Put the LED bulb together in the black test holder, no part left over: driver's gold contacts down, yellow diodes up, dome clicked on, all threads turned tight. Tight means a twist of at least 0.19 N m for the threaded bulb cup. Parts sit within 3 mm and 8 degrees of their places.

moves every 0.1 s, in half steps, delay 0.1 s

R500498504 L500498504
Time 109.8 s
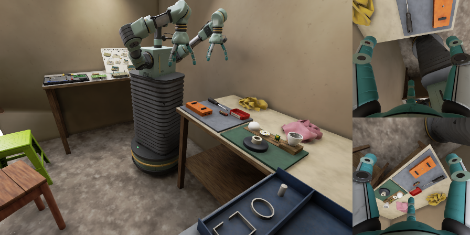C527 R506538497500600500561500579142t500418647i571541647m429541647e442507490 L566539554500600500439500421142t500582647i571459647m429459647e567495623

B500497499
B501490498
B503479495
B504468493
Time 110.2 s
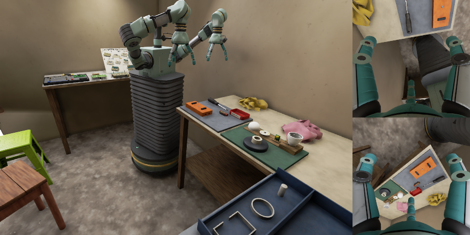C527 R505537496500600500561500579142t500418647i571541647m429541647e441507489 L565539553500600500438500421142t500582647i571459647m429459647e566495622

L491498491 B505458490
R491500491 B506450488
B507444487
B507440486
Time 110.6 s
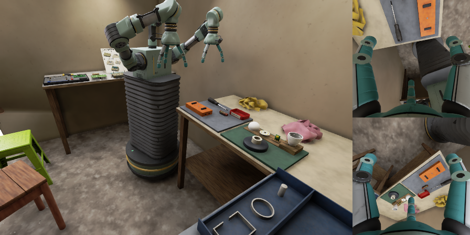C527 R491538477500600500564500577142t500418647i571541647m429541647e429507475 L553539533500600500436500423142t500582647i571459647m429459647e557495604

B507437485
B507436485
B507437485
B507440486
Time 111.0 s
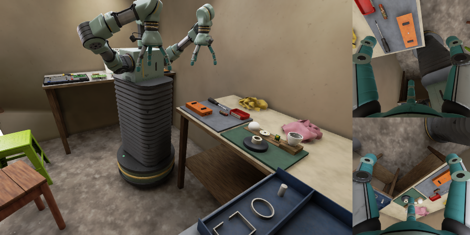C527 R471538453500600500567500574142t500418647i571541647m429541647e409507454 L535539506500600500433500426142t500582647i571459647m429459647e543495578

B506444487
B506451488
B505459490
B504468492
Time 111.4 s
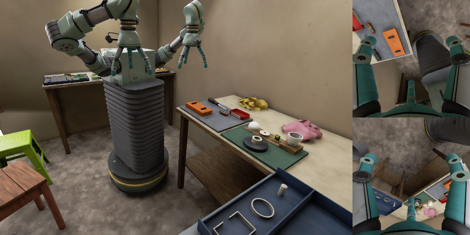C527 R454538435500600501570499572142t500418647i571541647m429541647e391507436 L520539486500600501430500428142t500582647i571459647m429459647e529495555

B502479495
B501490498
B504494499
B511490497
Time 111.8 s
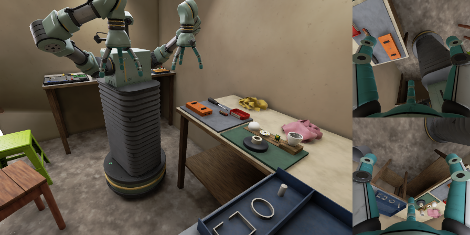C527 R446538427500600501571500571142t500418647i571541647m429541647e383507429 L513539476500600500429500429142t500582647i571459647m429459647e523495546

B521481493
B531471490
B539463487
B544458486
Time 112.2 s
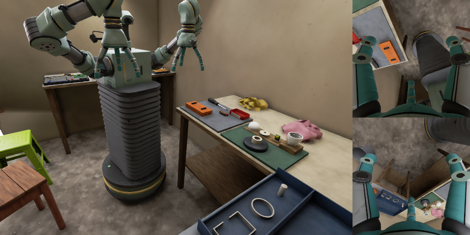C527 R445537414500600500572500569142t500418647i571541647m429541647e381507419 L512539463500600500428499431142t500582647i571459647m429459647e523495532

B546456485
B546457486
B543460486
B538464488
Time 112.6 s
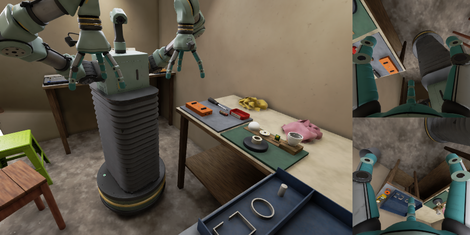C527 R439538385500600501575500566142t500418647i571541647m429541647e375507394 L508539430500600501425500434142t500582647i571459647m429459647e523495502

B531471490
B522479493
B512489495
B506496498
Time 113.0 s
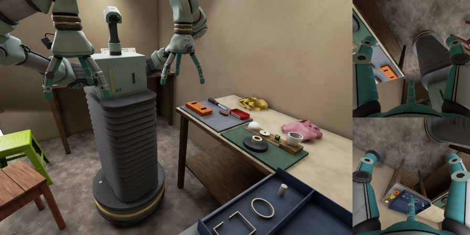C527 R434538368500600501577499564142t500418647i571541647m429541647e371507377 L505539411500600501423500436142t500582647i571459647m429459647e522495481

B507500498
B514501497
B523501495
B532501493
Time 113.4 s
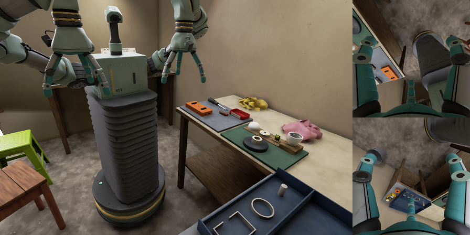C527 R435537368500600499577500564142t500418647i571541647m429541647e372507374 L506538411500600499423500437142t500582647i571459647m429459647e523495477

B539500492
B544500490
B548501489
B551501488
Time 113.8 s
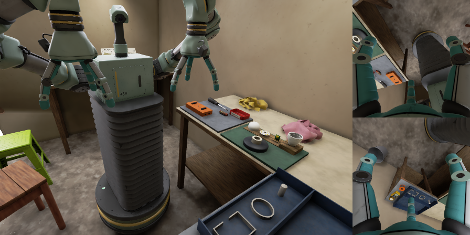C527 R444538351500600501579500561142t500418647i571541647m429541647e379507363 L516539392500600501421500439142t500582647i571459647m429459647e532495461

B553501488
B554501488
B553501488
B552500489
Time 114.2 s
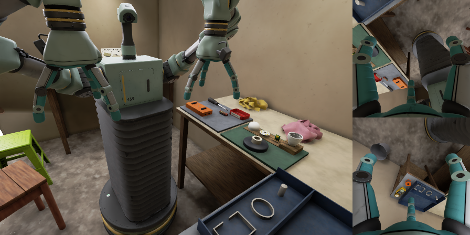C527 R453538334500600500581500559142t500418647i571541647m429541647e389507348 L527539372500600500419500442142t500582647i571459647m429459647e545495441

B549500489
B545501490
B539501491
B532501493
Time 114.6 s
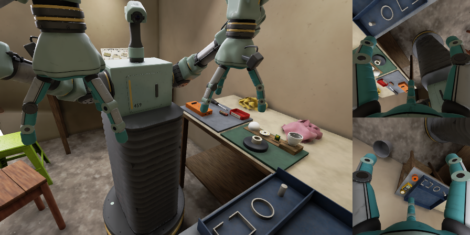C527 R460538319500600501583500556142t500418647i571541647m429541647e397507333 L534539355500600500417500444142t500582647i571459647m429459647e557495421

B525500494
B518500496
B510500498
hold
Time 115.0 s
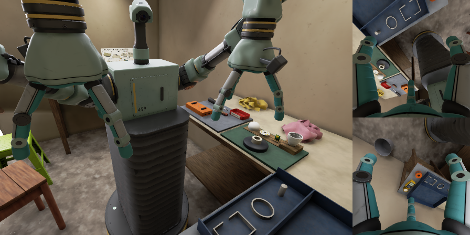C527 R464538309500600500584500555142t500418647i571541647m429541647e401507325 L540539344500600500416500445142t500582647i571459647m429459647e563495410

hold
hold
hold
hold
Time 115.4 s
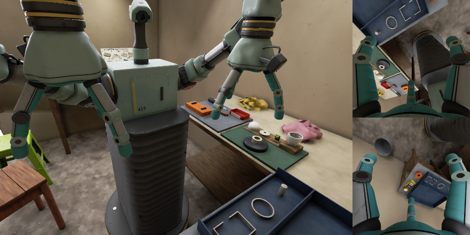C527 R464537310500600500584500555142t500418647i571541647m429541647e401507324 L539538345500600500416500445142t500582647i571459647m429459647e563495409

hold
hold
hold
hold
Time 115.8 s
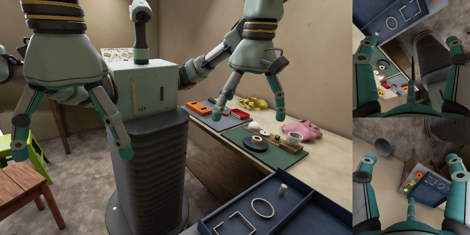C527 R464538309500600500584500555142t500418647i571541647m429541647e402507324 L540539344500600500416500445142t500582647i571459647m429459647e563495409

hold
hold
hold
L517504514500496500500t500492500i493504500m507504500
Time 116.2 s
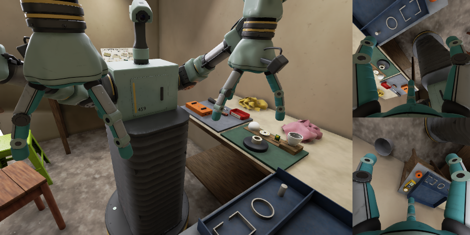C527 R464538309500600500584500555142t500418647i571541647m429541647e402507324 L540539344500600500416500445142t500582647i571459647m429459647e563495409

L537512529500492500500t500488500i489506500m510506500
L570522552500484500500t500489500i490506500m510506500
L596532571500478500500t500492500i491505500m509505500
L617540583500470500500t500494500i490506500m510506500
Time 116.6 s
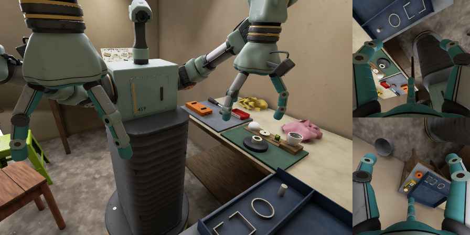C527 R464538309500600500584500555142t500418647i571541647m429541647e402507324 L546541348500600500419500441123t500570647i560465647m440465647e567496412

L629544591500462500500t500495500i490506500m510506500
L635546594500456500500t500494500i491506500m509505500
L636548596500452500500t500493500i492505500m509505500
L637548598500448500500t500492500i496502500m504502500
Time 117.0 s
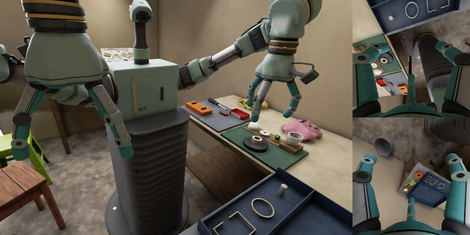C527 R464538310500600500584500555142t500418647i571541647m429541647e402507324 L563547360500600500430500429103t500563647i550471647m450471647e581501427

L637548598500446500500t500492500i496502500m504502500
L636548596500444500500t500498500i499500500m501501500
L636548596500444500500t500493500i484509498m516509498
L636548596502444499500t500500499i499501500m501501500
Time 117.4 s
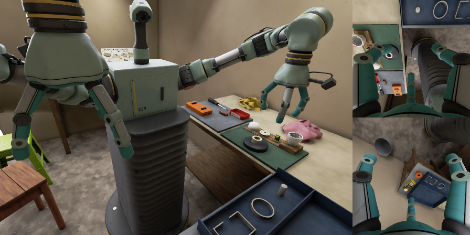C527 R464538310500600500584500555142t500418647i571541647m429541647e402507324 L587555376500600500456499410089t500555647i544474647m456474647e592508444

L636546596502446499500t500497500i502499500
L634546597502448499500t500499500
L634546597499450498500
L634548595499452498500
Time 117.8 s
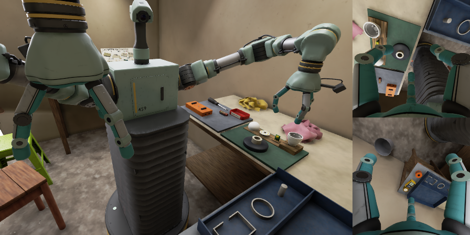C527 R465538310500600500584500555142t500418647i571541647m429541647e402507324 L605562388499600500480500402084t500552647i542476647m458476647e597515458

L633552593499456498500
L627562590502464499500
L613570580502470499500
L583574561
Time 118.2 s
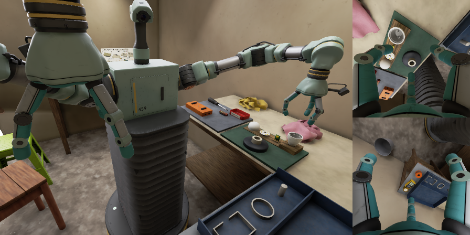C527 R465538310500600500584500555142t500418647i571541647m429541647e402507324 L628572404499600500506500400085t500551647i543475647m457475647e599522467

L553566539
L525546521
L509524509499498498500
hold
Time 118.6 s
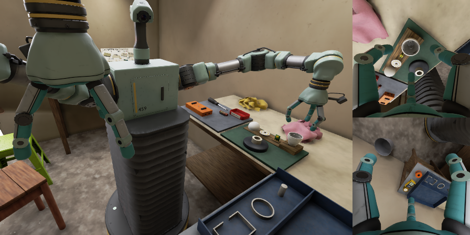C527 R465538310500600500584500555142t500418647i571541647m429541647e402507324 L638582410499600500512500401085t500551647i543475647m457475647e601528470

hold
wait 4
L495494502
hold
hold
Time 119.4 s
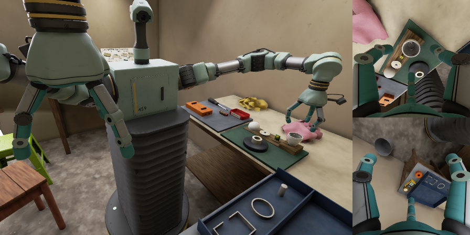C527 R465538310500600500584500555142t500418647i571541647m429541647e402507324 L638583410500600500512500401085t500551647i543475647m457475647e601529471

hold
hold
L496512502t500495500i496502500m504502500
L495530502
L493554503t500495500i496502500
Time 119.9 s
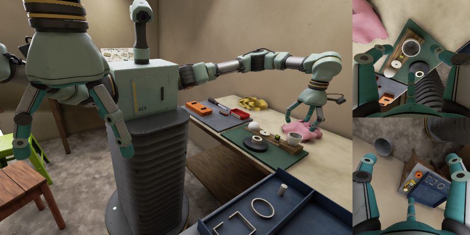C527 R465538310500600500584500555142t500418647i571541647m429541647e402507324 L637582410500600500512500401083t500550647i543475647m457475647e601529471

L493566503t500495499i494504499m506503499
L494568505t500499500i499501500m501501500
L494562505
L495548504
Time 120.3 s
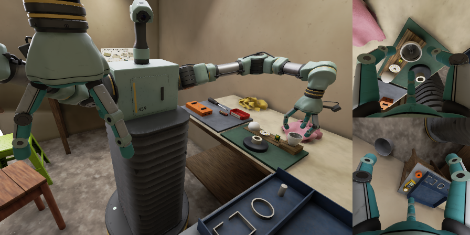C527 R465538310500600500584500555142t500418647i571541647m429541647e402507324 L637592411500600500512500401071t500544646i537479646m463478646e602534472

L496536502
L496524502
L496516502
hold
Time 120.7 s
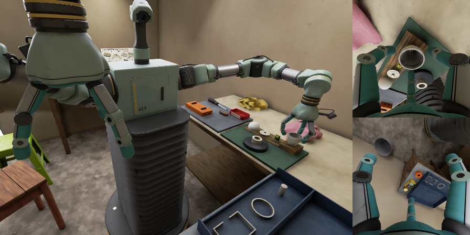C527 R465538310500600500584500555142t500418647i571541647m429541647e402507324 L637599411500600500512500401073t500545647i539478647m461478647e602537473

hold
hold
L498498501t500496500i496502500m504502500
Lt500495500m505502500
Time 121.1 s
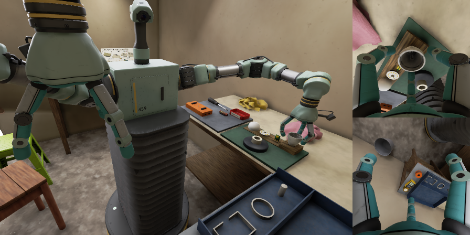C527 R465538310500600500584500555142t500418647i571541647m429541647e402507324 L636600411500600500512500401073t500545647i539478647m461478647e602538473

Lt500495500i495502500m505502500
Lt500495500i495503500m505503500
Lt500495500i496503500m505503500
Lt500494500i495503500m505503500
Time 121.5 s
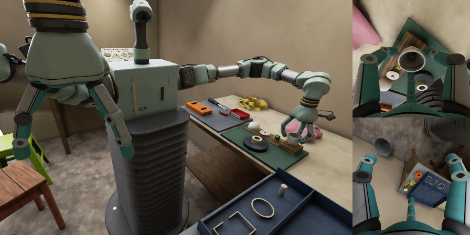C527 R465538310500600500584500555142t500418647i571541647m429541647e402507324 L637600411500600500512500401060t500538647i533481647m467481647e602538473

Lt500494500i495503500m505503500
Lt500497500i495503500m502501500
Lt500496499i496502499m505503499
Lt500490497i488507496m513508495
Lt500484494i481511492m521512491
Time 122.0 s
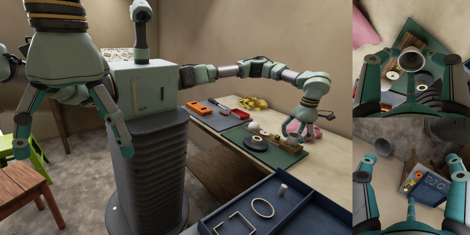C527 R465538310500600500584500555142t500418647i571541647m429541647e402507324 L637600411500600500512500401053t500534647i529483647m470482647e602538473

Lt500482494i479512491m522513490
Lm521513491
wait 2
L496492502
L496486502
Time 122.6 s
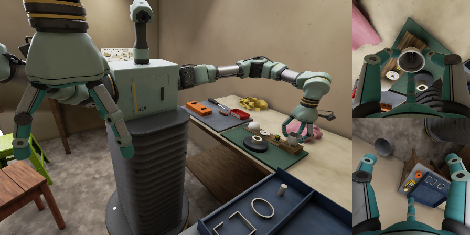C527 R465538310500600500584500555142t500418647i571541647m429541647e402507324 L637600411500600500512500401050t500533646i528483646m472483646e602538473

L496478502
L498470501
L498462501
L497454499502498499500
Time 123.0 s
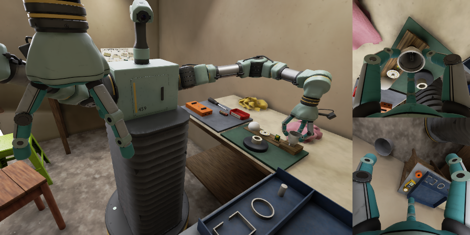C527 R465538310500600500584500555142t500418647i571541647m429541647e402507324 L636598411500600500512500401050t500533646i528484646m472483646e602537473

L492436502502488499500
L486422502500470500500
L467420504500436500500
L448430506500402500500
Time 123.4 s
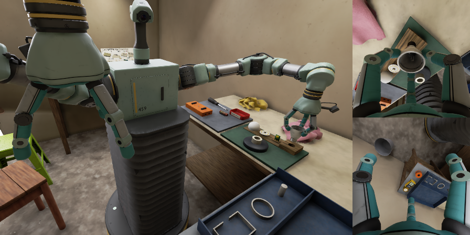C527 R465538310500600500584500555142t500418647i571541647m429541647e402507324 L636590411500600500518500402049t500533646i528483646m472483646e602533473

L436452509500378500500
L430472510500366500500
L430486510500360500500
L430492510500358500500
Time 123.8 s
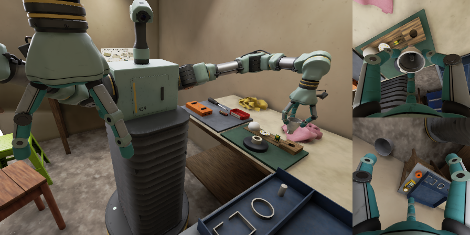C527 R465538310500600500584500555142t500418647i571541647m429541647e402507324 L628582412500600500567500426049t500533646i528483646m472483646e601532477

L432496509500358500500
L432496509500358500500e499512516
L430498510500358500500e499512516
L428496511501356502500e499508512
